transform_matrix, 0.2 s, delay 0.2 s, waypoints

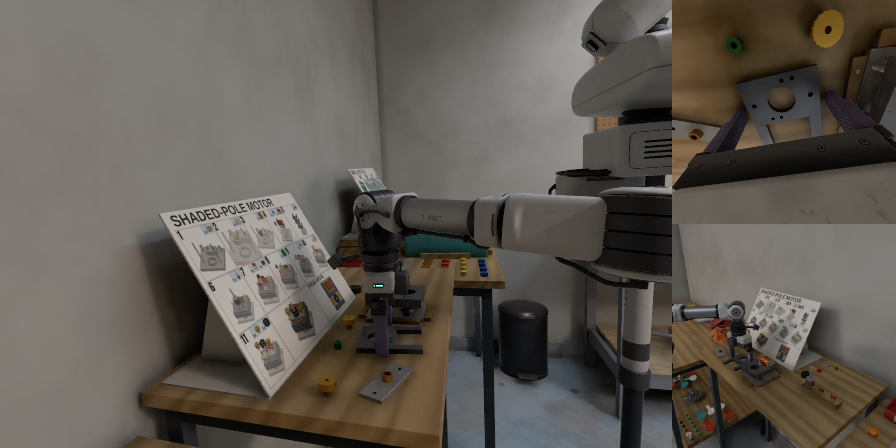R 611 170 14, 0 0 -100, 13 -99 0, 110. Base. Camera 470 806 304, 32 -94 -13, -95 -31 -7
matrix: 0.992 0.126 0.001 0.611 0.126 -0.992 0.001 0.170 0.001 0.000 -1.000 0.014; gripper: 0.110
base: 0.000 0.000 0.000

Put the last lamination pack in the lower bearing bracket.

gripper: 0.085
